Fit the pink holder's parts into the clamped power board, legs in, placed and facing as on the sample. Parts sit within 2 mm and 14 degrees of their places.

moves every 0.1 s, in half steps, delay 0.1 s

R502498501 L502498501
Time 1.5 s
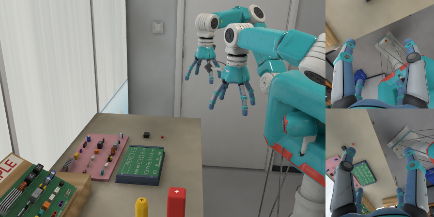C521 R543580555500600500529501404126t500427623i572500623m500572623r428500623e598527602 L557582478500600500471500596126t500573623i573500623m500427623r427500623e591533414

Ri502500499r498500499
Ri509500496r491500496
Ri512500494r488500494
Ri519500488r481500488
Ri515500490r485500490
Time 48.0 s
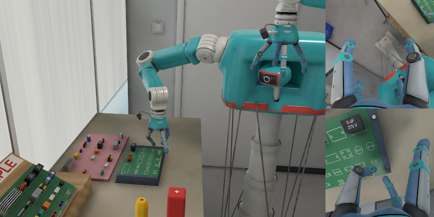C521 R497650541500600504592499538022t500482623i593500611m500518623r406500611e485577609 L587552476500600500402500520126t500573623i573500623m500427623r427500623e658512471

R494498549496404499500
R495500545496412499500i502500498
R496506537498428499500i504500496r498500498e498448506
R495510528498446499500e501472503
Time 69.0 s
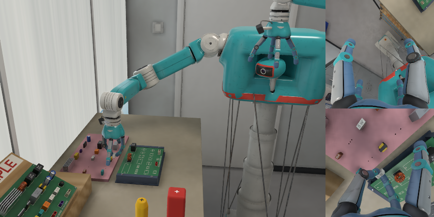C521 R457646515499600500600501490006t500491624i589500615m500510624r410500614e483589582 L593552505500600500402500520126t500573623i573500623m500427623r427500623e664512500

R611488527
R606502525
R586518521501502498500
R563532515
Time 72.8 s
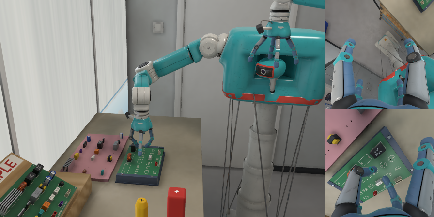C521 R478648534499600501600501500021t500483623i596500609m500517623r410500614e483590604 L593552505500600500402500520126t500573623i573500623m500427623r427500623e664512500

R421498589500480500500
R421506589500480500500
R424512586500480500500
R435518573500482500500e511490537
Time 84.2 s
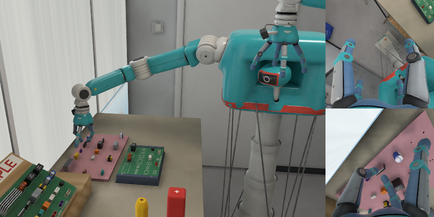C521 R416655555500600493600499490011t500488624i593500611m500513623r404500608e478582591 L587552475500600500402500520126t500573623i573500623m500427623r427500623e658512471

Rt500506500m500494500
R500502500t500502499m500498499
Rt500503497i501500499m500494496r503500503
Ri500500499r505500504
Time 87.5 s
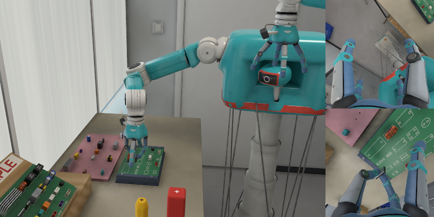C521 R477641498499600493599500489003t500493623i589500615m500509623r412500615e475585574 L587552475500600500402500520126t500573623i573500623m500427623r427500623e658512471

R500516500
R499524502
R499526502
R499528502
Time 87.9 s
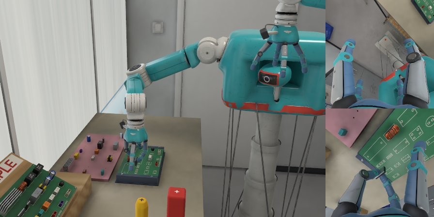C521 R477645498499600493599500489003t500493623i589500615m500509623r412500615e476587574 L587552475500600500402500520126t500573623i573500623m500427623r427500623e658512471

R500526500
R500514500499502502500
R502502501
R501498503
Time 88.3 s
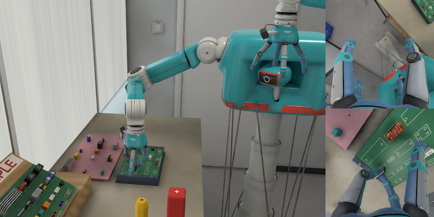C521 R477650498498600493599501489003t500493623i589500614m500509623r412500615e477589574 L587552475500600500402500520126t500573623i573500623m500427623r427500623e658512471

hold
hold
R501498503
R501500503502500501500
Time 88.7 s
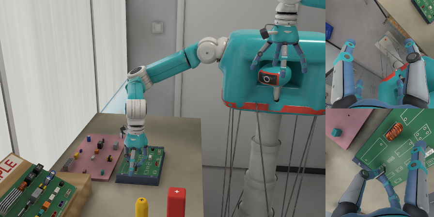C521 R477650498498600493599501489003t500493623i589500614m500509623r412500615e477589574 L587552475500600500402500520126t500573623i573500623m500427623r427500623e658512471

R502502501
R502504501
R500504500
R499506502
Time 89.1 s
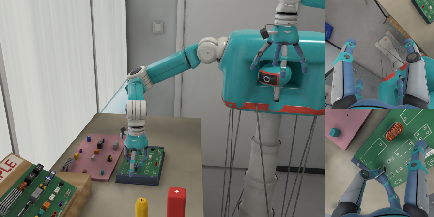C521 R477651498498600494599501489003t500493623i589500614m500509623r412500615e477590574 L587552475500600500402500520126t500573623i573500623m500427623r427500623e658512471

hold
hold
hold
hold
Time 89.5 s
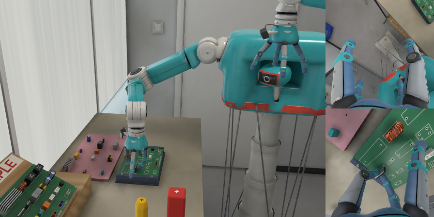C521 R477652498498600494599501489003t500493623i590500614m500509623r412500615e478590574 L587552475500600500402500520126t500573623i573500623m500427623r427500623e658512471

hold
R500500500499500502500t500502499i501500499m500498499
R500502500t500499500i501500500m500499500
Rt500498500m500502500
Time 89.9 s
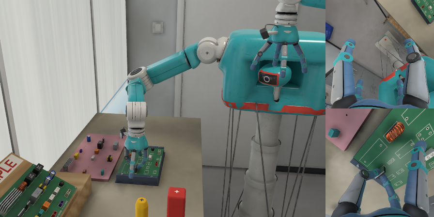C521 R477652498497600494599502489003t500493623i589500615m500509623r412500615e478590574 L587552475500600500402500520126t500573623i573500623m500427623r427500623e658512471

Rt500497500i501500499m500503500
Rt500497500m500504500
Rt500496500m500503500r498500499
Ri504500497r495500496
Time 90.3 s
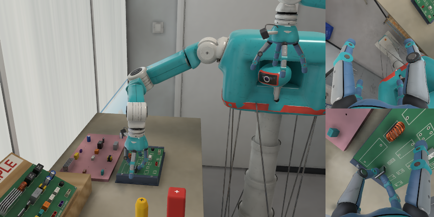C521 R477653498497600494599502489008t500490623i590500614m500511623r412500615e478591574 L587552475500600500402500520126t500573623i573500623m500427623r427500623e658512471

Ri505500496r494500495
Ri505500496
R499486502r496500496
R497472501500496500500t500496500i502500498m500504500
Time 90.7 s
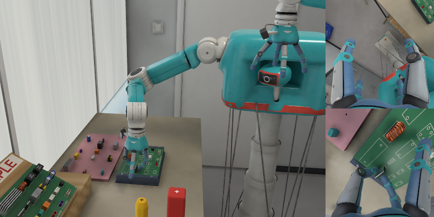C521 R477652498497600494599502489013t500487623i595500610m500513623r408500613e478591574 L587552475500600500402500520126t500573623i573500623m500427623r427500623e658512471

R487466502500480500500t500495500m500505500r496500496
R472468503498458499500
R453482503496432499500i502500498
R438494502496412499500
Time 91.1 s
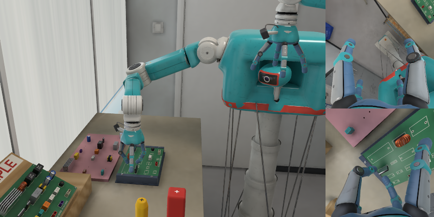C521 R472646498499600493599502511022t500482623i594500610m500517623r408500612e476586574 L587552475500600500402500520126t500573623i573500623m500427623r427500623e658512471

R432502502499402497500
R430506502499398497500
R432510502497400497500
R434512503498404499500e501510465
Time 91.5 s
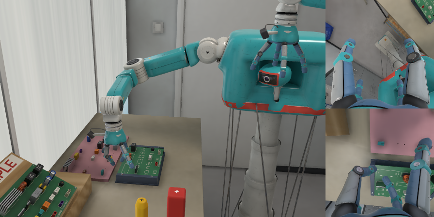C521 R458647499507600494567500574023t500482623i594500610m500518623r408500612e473580572 L587552475500600500402500520126t500573623i573500623m500427623r427500623e658512471

R442514502498416499500e503512461
R457518502501432498500e505512461
R470518500500454500500e504510470
R487520502500476500500
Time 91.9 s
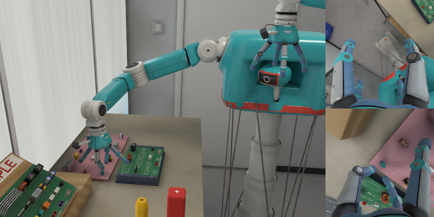C521 R447651499511599498520499598023t500482623i594500610m500518623r408500612e474582563 L587552475500600500402500520126t500573623i573500623m500427623r427500623e658512471

R495512503
R499502502499498502500
hold
hold
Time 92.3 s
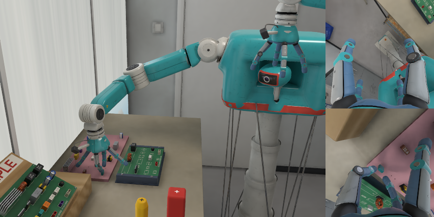C521 R445654499511599500509499600023t500482623i594500610m500518623r408500612e474583561 L587552475500600500402500520126t500573623i573500623m500427623r427500623e658512471

hold
R497506501500502500500
R497514501501502503500t500505500i502500498m500496500
R499516502m500495500
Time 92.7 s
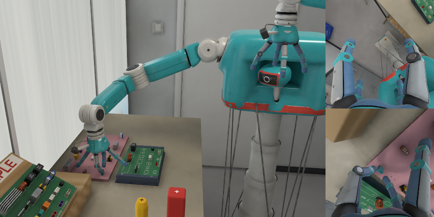C521 R445655499511599500510499599023t500482623i594500610m500518623r408500612e474584561 L587552475500600500402500520126t500573623i573500623m500427623r427500623e658512471

R499512502t500506500m500495500
R499506502t500506500m500494500
Rt500502500m500498500
Rt500503498i501500499m500494497r497500497
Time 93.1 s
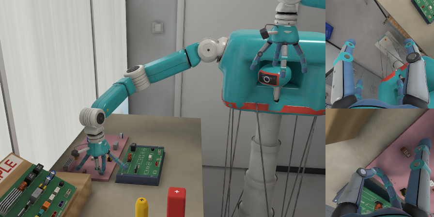C521 R445658500510600500510499599013t500487624i594500611m500514624r408500612e475585560 L587552475500600500402500520126t500573623i573500623m500427623r427500623e658512471

Ri499500500r498500498
Rt500505498m500492497r499500499
Ri499500500r499500499
R502498501
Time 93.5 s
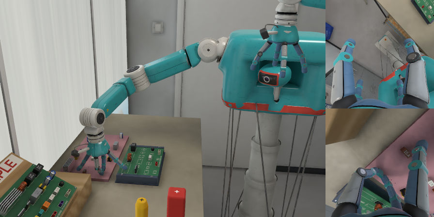C521 R445658500510600500510499599012t500488624i590500614m500513624r410500613e475585560 L587552475500600500402500520126t500573623i573500623m500427623r427500623e658512471

hold
hold
hold
R499488502
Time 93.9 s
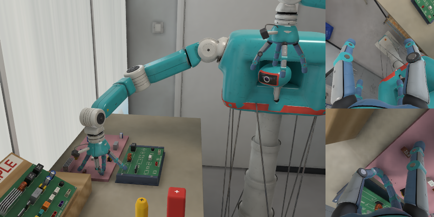C521 R445658499510600500510499599012t500488624i588500615m500513624r410500614e475585560 L587552475500600500402500520126t500573623i573500623m500427623r427500623e658512471

R504476501
R526464505
R554458510
R583460516
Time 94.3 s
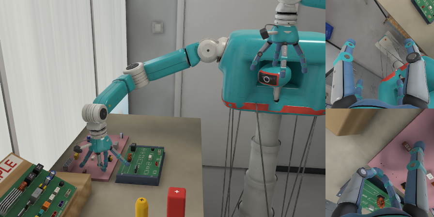C521 R449652500510600500510499599012t500488624i588500615m500513624r410500614e474583563 L587552475500600500402500520126t500573623i573500623m500427623r427500623e658512471

R606464517
R618472519e499484546
R618482519e503496535
R606494517
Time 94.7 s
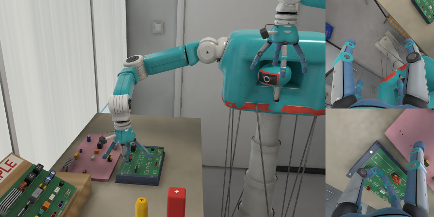C521 R472646503509600500510499599012t500488624i588500615m500513624r411500614e472577573 L587552475500600500402500520126t500573623i573500623m500427623r427500623e658512471

R586506514
R552520509
R522526503
R506518502
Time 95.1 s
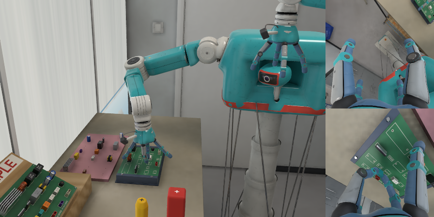C521 R487649505509600500510499599012t500488624i588500615m500513624r411500614e473579576 L587552475500600500402500520126t500573623i573500623m500427623r427500623e658512471

R500504500498500499500
hold
hold
hold
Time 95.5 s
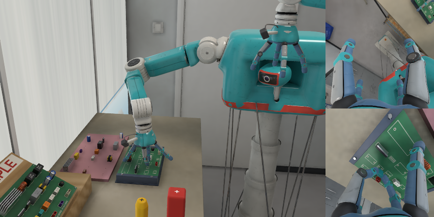C521 R487650505510600499510500599012t500488624i588500615m500513624r411500614e474581576 L587552475500600500402500520126t500573623i573500623m500427623r427500623e658512471

R500500500
R500502500498498499500
R500504500
R499504502
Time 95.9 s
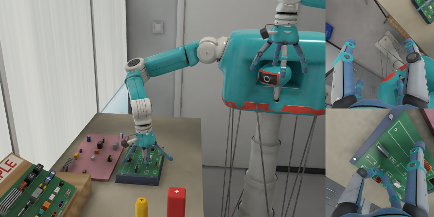C521 R487651505510599499510500600012t500488624i588500615m500513624r410500614e474581576 L587552475500600500402500520126t500573623i573500623m500427623r427500623e658512471

R499504502
R499504502
R500502500
R502500501
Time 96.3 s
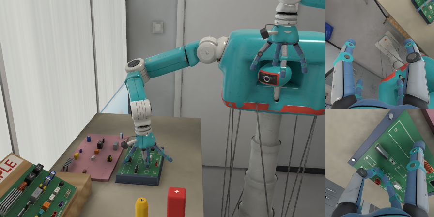C521 R487652505510599499510500600012t500488624i588500615m500513624r410500614e474582576 L587552475500600500402500520126t500573623i573500623m500427623r427500623e658512471

hold
hold
hold
R499500502500502500500t500503499i502500499m500496498r499500499
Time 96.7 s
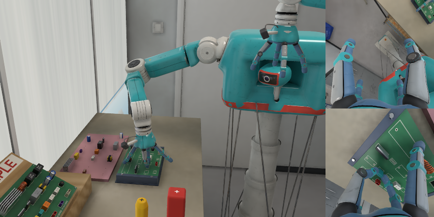C521 R487653505510599499510500600012t500488624i588500615m500513624r410500614e474582576 L587552475500600500402500520126t500573623i573500623m500427623r427500623e658512471

R499504502t500499500i501500500m500499500r499500500
Rt500498500m500502500
Rt500497500m500503500r499500499
Rt500497500m500504500
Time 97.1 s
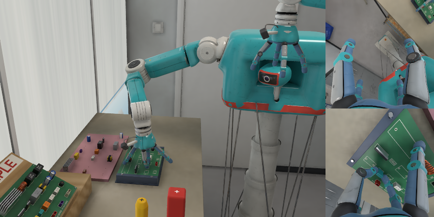C521 R487653505510599499510500599015t500486624i588500615m500514624r411500614e475583576 L587552475500600500402500520126t500573623i573500623m500427623r427500623e658512471

Rt500496499i503500498r498500499
Rt500498499i505500496m500502499r496500497
Ri507500494m500500499r495500496
R500496500t500501500i506500495
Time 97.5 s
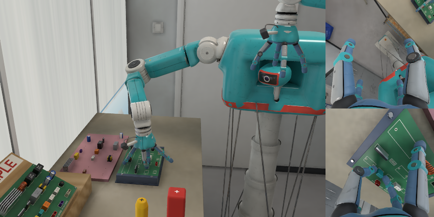C521 R487653505510599499510500599021t500482624i589500615m500517624r408500612e475583576 L587552475500600500402500520126t500573623i573500623m500427623r427500623e658512471

R499486502501502503500i506500495r497500497
R494472506501506503500t500499500i506500495m500501500
R473468518499522502500t500499500i503500497
R451470534501540503500i502500498r497500497
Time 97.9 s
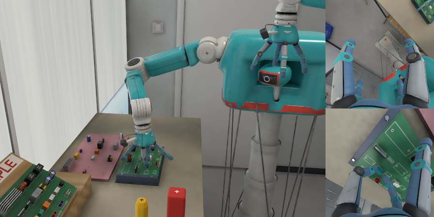C521 R486650506509600499514500599021t500483623i595500610m500517623r406500611e474581577 L587552475500600500402500520126t500573623i573500623m500427623r427500623e658512471

R427476547503558505500r497500497
R414484555503572505500e502464551
R404490560503578505500e506474551
R403494562504578506500
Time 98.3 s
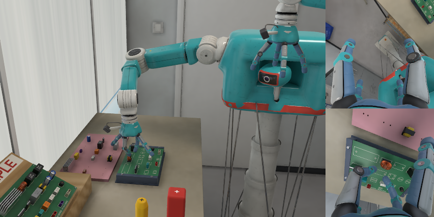C521 R472646515505600497551500586022t500482623i596500609m500518623r407500611e473572586 L587552475500600500402500520126t500573623i573500623m500427623r427500623e658512471

R404500560507578504500
R404504560507578504500
R406510559507576504500
R409514556508574503500
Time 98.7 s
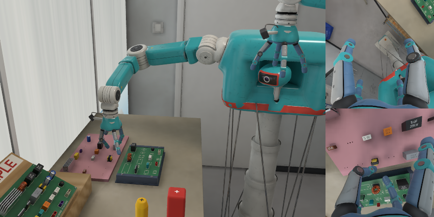C521 R448646530500600500593500536022t500482623i596500608m500518623r407500611e475569593 L587552475500600500402500520126t500573623i573500623m500427623r427500623e658512471

R423518548506564502500
R441524537504548501500
R464526524504528501500
R484522509502512501500
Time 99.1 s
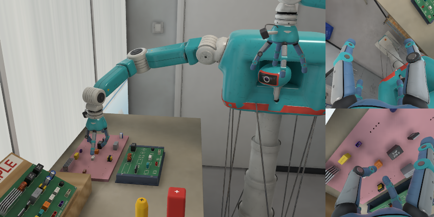C521 R433651539500600504600500493022t500482623i596500608m500518623r407500611e475573592 L587552475500600500402500520126t500573623i573500623m500427623r427500623e658512471

R497514503
hold
hold
hold
hold
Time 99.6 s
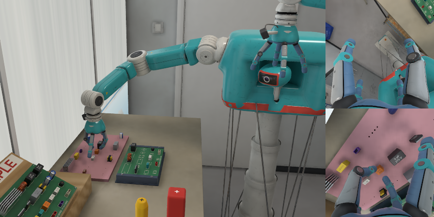C521 R432654540500600504600500490022t500482623i596500608m500518623r407500611e475575590 L587552475500600500402500520126t500573623i573500623m500427623r427500623e658512471

R500506500
R500514500t500505500m500495500r497500497
R499516502500502500500t500506500m500494500
R499512502t500506500m500494500
R502508501t500506499m500494499
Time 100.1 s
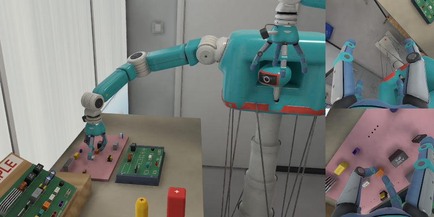C521 R432656540500600504600500490018t500484624i596500608m500516624r407500611e476577589 L587552475500600500402500520126t500573623i573500623m500427623r427500623e658512471

Rt500502499m500497498
Rt500503498i497500502m500494497r498500498
R499500502i495500504r499500499
Rm500495498r499500500
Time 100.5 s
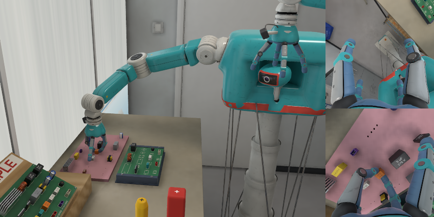C521 R432658540500600504599500490012t500488623i595500610m500513623r408500612e476578589 L587552475500600500402500520126t500573623i573500623m500427623r427500623e658512471

hold
Ri497500503r500500499
Ri497500503r501500501
R500496500r504500503
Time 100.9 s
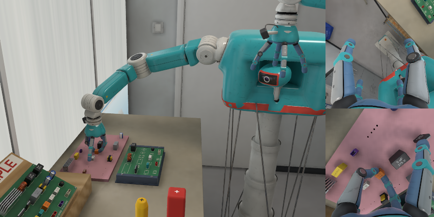C521 R432658540500600504599500490011t500488623i591500613m500513623r408500612e476578589 L587552475500600500402500520126t500573623i573500623m500427623r427500623e658512471

R500488500i500500499
R503478499r502500501
R517464493i502500498r501500501
R539454486e500476519
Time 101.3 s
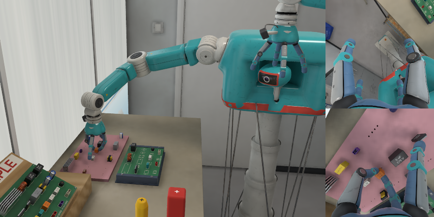C521 R432655540500600504599500489012t500488623i588500615m500513624r412500615e475576590 L587552475500600500402500520126t500573623i573500623m500427623r427500623e658512471

R565454471
R587460460r499500499
R600466454
R606470449
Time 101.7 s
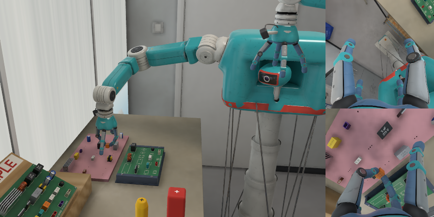C521 R447646532500600504599501490012t500488623i588500616m500513624r411500615e475571593 L587552476500600500402500520126t500573623i573500623m500427623r427500623e658512471

R608478450r501500500
R608484450
R608494450
R603504452
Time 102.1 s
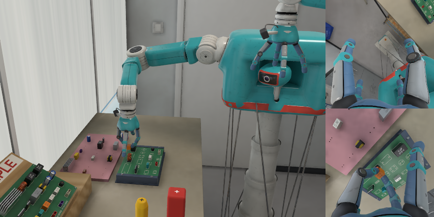C521 R471642521499600504599501490012t500488623i588500616m500513624r412500615e474570590 L587552476500600500402500520126t500573623i573500623m500427623r427500623e658512471

R587516460
R565528471
R535532484
R512530496
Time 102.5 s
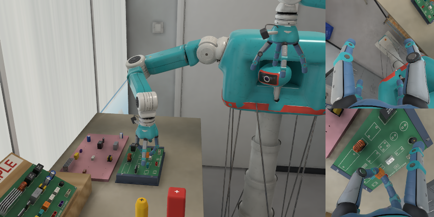C521 R487647513499600504599501489012t500488623i588500616m500513624r412500615e474579582 L587552475500600500402500520126t500573623i573500623m500427623r427500623e658512471

R502518501
hold
hold
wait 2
R499500502
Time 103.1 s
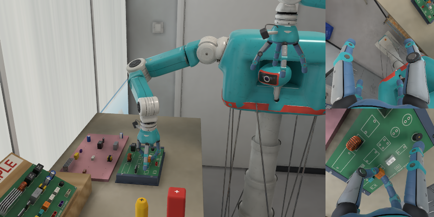C521 R488651513500600504599501489012t500488623i588500616m500513624r412500615e475583581 L587552475500600500402500520126t500573623i573500623m500427623r427500623e658512471

R501502503499502502500
R501504503
R499502502
R499504502
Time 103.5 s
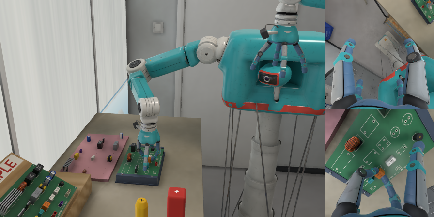C521 R488652513499600504599501489012t500488623i588500616m500513624r412500615e476583581 L587552475500600500402500520126t500573623i573500623m500427623r427500623e658512471

R499506502
hold
hold
R502498501
